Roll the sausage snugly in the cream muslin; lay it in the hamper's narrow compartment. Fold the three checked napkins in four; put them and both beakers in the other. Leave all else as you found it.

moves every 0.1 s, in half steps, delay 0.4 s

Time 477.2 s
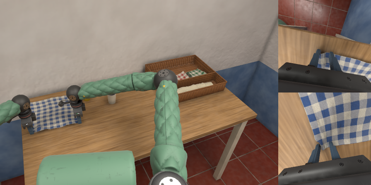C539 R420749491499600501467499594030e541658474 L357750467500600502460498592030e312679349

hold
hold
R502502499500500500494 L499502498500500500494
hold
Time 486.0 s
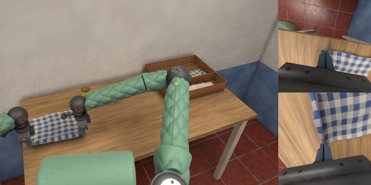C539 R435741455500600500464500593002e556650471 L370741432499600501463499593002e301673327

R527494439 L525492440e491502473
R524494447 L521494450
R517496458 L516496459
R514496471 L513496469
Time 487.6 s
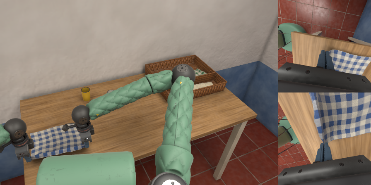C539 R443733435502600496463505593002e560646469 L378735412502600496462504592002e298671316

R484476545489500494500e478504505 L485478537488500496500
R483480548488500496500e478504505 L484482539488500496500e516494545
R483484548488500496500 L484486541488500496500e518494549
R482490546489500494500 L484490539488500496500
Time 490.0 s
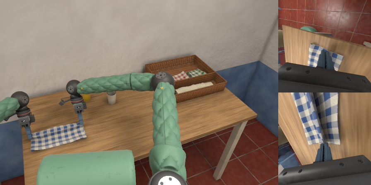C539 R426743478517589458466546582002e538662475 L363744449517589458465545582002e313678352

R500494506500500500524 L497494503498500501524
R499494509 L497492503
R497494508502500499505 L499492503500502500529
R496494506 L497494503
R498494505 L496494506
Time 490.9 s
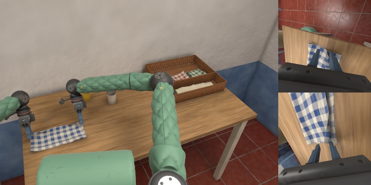C539 R426743481517589458466545582031e537662475 L362743451517589457466546582031e315678354

R492492516500502500500 L487494527
R493490516501504497500 L487490527503498501500
R495484513506510498500 L491484521503496503500
R497478508511516495503e484486498 L493476516502492506500
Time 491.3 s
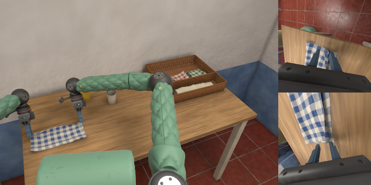C539 R424742484517589458466545582030e535662475 L361743455517589457466546582031e317677358

R499466498513522495500e488472496 L500464506506486510500
R499458492515526494500e494472496 L509456496511480515503
R501460487517530493500 L517458489511476517500
R500466485517532493503 L523464486512474514505
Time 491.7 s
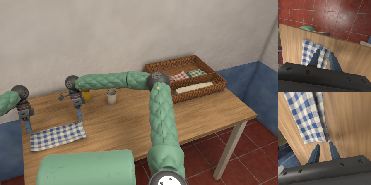C539 R423740488516590459471544585030e534660475 L358741461517590459464544582031e319676361

R499472487517532493500 L527470487512472514500
R500474489515532494500 L530472488512472514500
R501476487513532495500 L536472487512472513500e497482493
R501476487514532497503 L540474486513474512503e497482493
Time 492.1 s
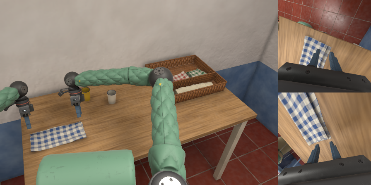C539 R423733486513593467492535593037e537652473 L361733460513594468447534578036e316669356

R501478487514528497500 L537478485513478510500e501484497
R501482491512522497500e491486495 L533482486509480507500e503492501
R500490494506514498500 L519488492504488505500
R499492498
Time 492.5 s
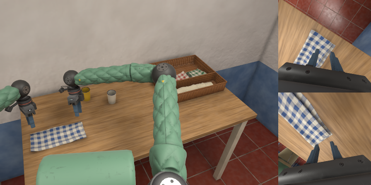C539 R423728484510596474516524596040e539645472 L368727458508597479429521567039e314664352

R502500499500500500500 L501500497
hold
L503496497502500499500
R499498498502506499500 L512496493503494501500
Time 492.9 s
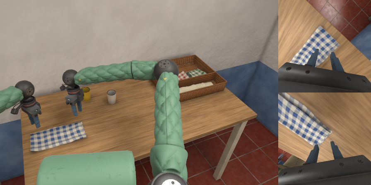C539 R423725482509597479530517594040e540642471 L373724456505599486421513560039e314661351

R497498499504516498503 L524496490503486503500
R496500502506524498500 L540498488506478504500
R495502504506528498505 L550500486509472505500
R495504504507530495500 L555500486509470507500
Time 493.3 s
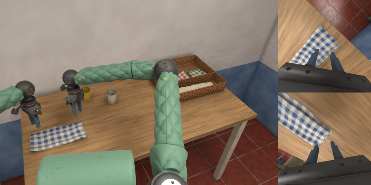C539 R423725482509597479530517594040e540641471 L373725456506599486420513559039e313661350

R494502502507532495500 L556500488509468507503
R496502500507530497500 L557500492509470507500e513496521
R498504501507530497503 L557502492509470505500e517494525
R497506499507530497500 L560502495508470503500e521494530
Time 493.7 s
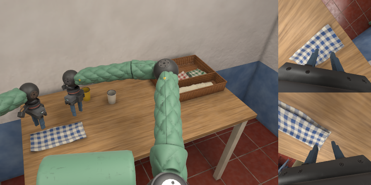C539 R422726483507598481547513587045e539640470 L382725453504600492411507545039e314660351

R497506497508530499500e482496499 L565504495508468503500
R497506497506530500500 L566504497505466502500
R497506499506530500500 L570506497505466502500
R499510498506530500500 L570510502505468502500
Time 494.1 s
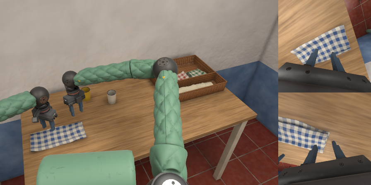C539 R421728484506599485566507574048e538638470 L394726452500600499403500523042e317657354

R499510498507530501503 L569510504505468502500
R499512498506530500500 L565512506504466500500
R498512496506526500500 L559514506504468500500e535508544
R497514497506518500500 L551520507503474501500e535510542
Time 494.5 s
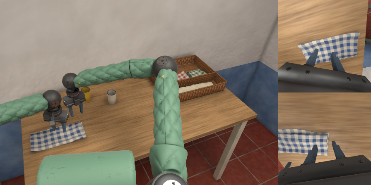C539 R420730484504599489581504558048e538636469 L409727451498600503400498499042e323656362

R499516498504510500500 L545522510503482501500e534516540
R501518497 L539526510502486499500
R501518497501502502500e483514505 L532526509502488499500
R498512496501502502500e483512505 L520522507500490500500
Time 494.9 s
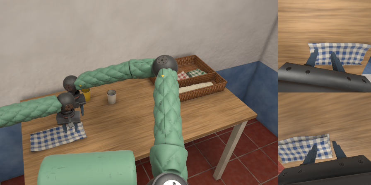C539 R420733484502600493591501540051e537635469 L423731453495600505403497475042e331656371

R498506496 L514516503500494500500
R498504496502502499500 L507508501
L502500499
hold
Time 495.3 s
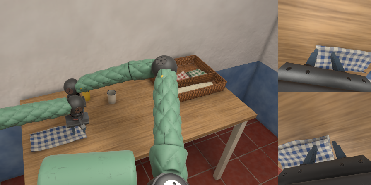C539 R420738484501600494593502537051e536635469 L430737456495600505406497465042e336658377

hold
R501506497 L504504500500500500503
R500516500 L507512501499500498505
R500524500 L508520503
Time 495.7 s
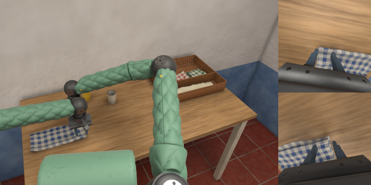C539 R420739484501600495593501536051e536635469 L432739456495600505407497463042e337659378

R499526498 L505524502497500499500
R499526498 L504526498
R499522498 L503522497
R498518496 L501518497
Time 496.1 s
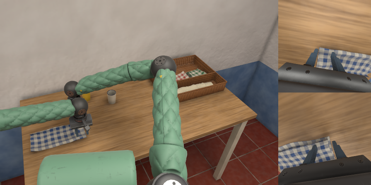C539 R420741484501600495593501536051e535637470 L433741457495600505407497463047e337661379

R500514496 L499516498
R501510497 L498512496
R499504498 L498508496
R499502498
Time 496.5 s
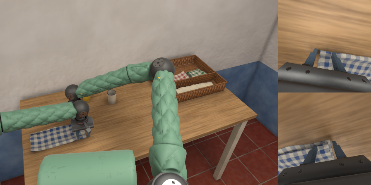C539 R420747484501600494593501536051e534640470 L434747457495600503407497463047e338665380

R499502498500500500500 L499500498
hold
hold
R497502497500500500494 L497500497500500500494
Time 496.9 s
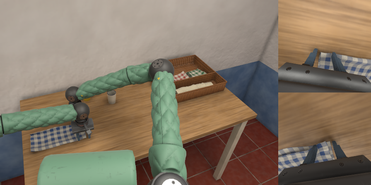C539 R420749484501600495593501536050e534641471 L434749457495600504407497463047e338666381

R494502496500500500488 L494500496500500500488
R493502494 L491500495e500502500
R493502494501500497493 L491500495501500502488
R493502494 L491500493
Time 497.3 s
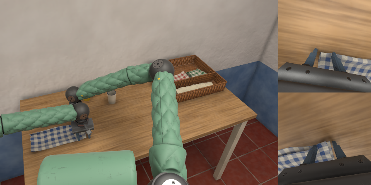C539 R420749484500600494593502536050e534641471 L433749457496600504407497463048e338667380

R493502494499500498494 L491500493499500503493
R493502494 L491500495
R495502493500500500494 L491500495499500503494
R495502493 L491500495
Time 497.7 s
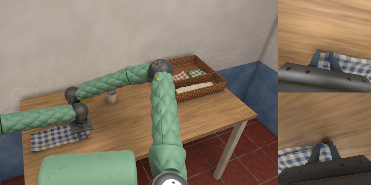C539 R418749484500600495593502536031e533641471 L432749457496600504407498463030e337666380

R493502494500500500493 L491500495499500503493
R493502494498500501500 L489500494
R493502494499500503496 L491500495501500502496
R493502494 L491500495501500502500
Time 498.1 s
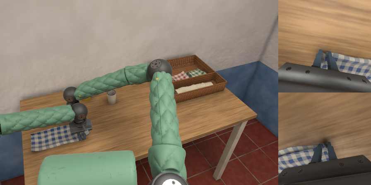C539 R417749483500600494593502536019e532642471 L431749456495600503407497463018e337665379

R493502494499500503495 L491500495
R495502493
R496502495 L495500498
L497500497
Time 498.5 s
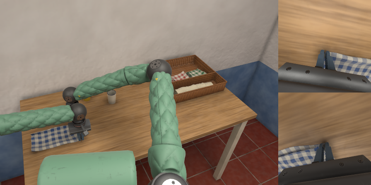C539 R415749483498600494593504536007e531642471 L429749455494600503407496463006e336665378

hold
hold
hold
hold
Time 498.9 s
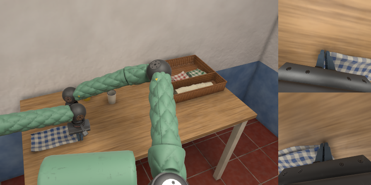C539 R415749482498600494593505536003e531642471 L429749455494600503407495463006e335665378

R498494496499500498500 L497492497
R496484495501500497500e480500499 L494482496
R491472493501500497500e477490496 L491470493501500497495
R487460490502500495500 L487462490502500495500
R482456488504500494500 L482460488504500494500
R478456488503500492500 L478460488504500494500
R472458485503500490500 L471458486505498491500
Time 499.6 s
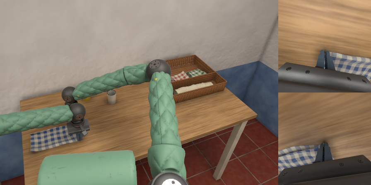C539 R414748482499600494593504536003e530640470 L428748455494600503407496463005e334663376

R467460483503500490500 L465460484504498490500e463498457
R462462481504502490500 L459462480504500490500
R461468479506502489500 L459466478504500490500
R459474480505500487500 L456474477506498489500
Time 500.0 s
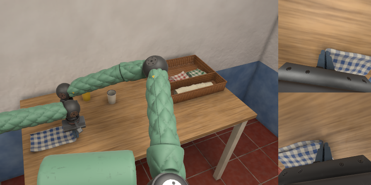C539 R410739480503600495593498536003e523635468 L424739453499600506407501463003e328661369

R457478479505500487500 L454480478506498489500
R455482480505500487500 L452482479505500487500
R454484478505500487500 L452484477507500486500e462522440
R457492479505500487500 L453494476505498487500e465522441
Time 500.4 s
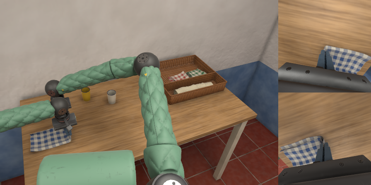C539 R402732477511599498593490535003e511630465 L415732449507599509408510462003e318661358

R457498479505500487500 L454498478505498487500
R457504479505502487500e414516475 L454504478505500487500
R457506479505502487500 L454508478505498487500
R459508480506500489500 L457508479505498487500
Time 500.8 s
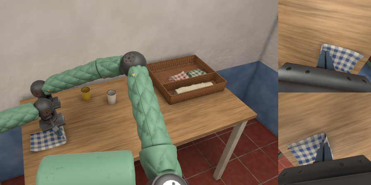C539 R391729472521598502591480535003e496628461 L404729445516598514409520462003e309664343

R462510481506500489500 L459510480506500489500
R465512484504500490500 L465512482506500489500
R468514485504500490500 L467516483504498490500
R471518486505500491500 L471518486505498491500
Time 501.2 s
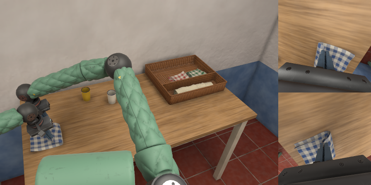C539 R382730468531595505589469533003e481629455 L394731440525595518412530462003e302670329

R475520486503500492500 L472518485505500491500e488526466
R480522489503500492500 L478520488503500492500e494524474
R484522492502500495500 L481522491502500495500e494520481
R488522492503500497500 L488524492503500497500
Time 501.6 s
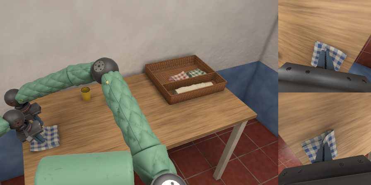C539 R373734465538592508586461532003e468633451 L385734437533592522415539463003e298676318

R493520494501500497500 L491520495501498497500
R496516495501500497500 L496516495501498497500
R499514498 L499514498
Re478518494 L502506499
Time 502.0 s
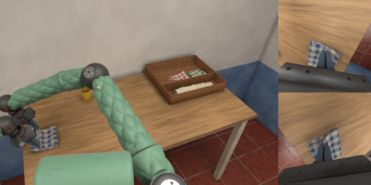C539 R369739463543590510584456531003e461638448 L380740434537590524417544464003e297679312

hold
R502496499
hold
hold
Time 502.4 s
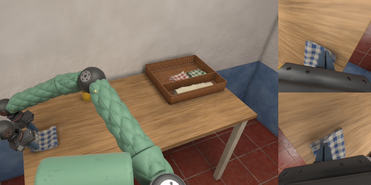C539 R367743462544589510584455531003e459640447 L378744434538589525418545464003e296681311

hold
R504496500
L504496500
hold
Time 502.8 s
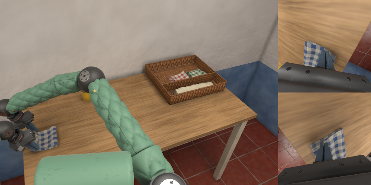C539 R367743462544589510584455531003e458640447 L379744434538589525418545464003e296680311

hold
hold
R499496498500500500511 L499496498500500500511
R496496495500500500524 L494496496500500500524
R493494494 L491494495
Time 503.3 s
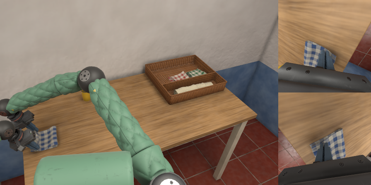C539 R367743462544589510584455531003e459640447 L379743434538589525418545464003e296680311

R491494495500500500514 L491494495500500500528
R494494496 L493494494
R494496496 L493496494
R490496496 L489496494
R486496493 L484496493
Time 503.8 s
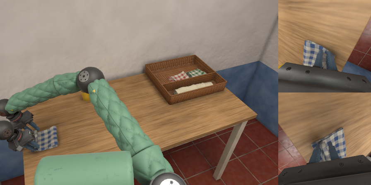C539 R366743462544589510584455531031e457640446 L377743433538589525418545464031e296680310

R480496489 L481496491
R478498488 L478498489
R476496488 L476496488
R476494488 L476494488
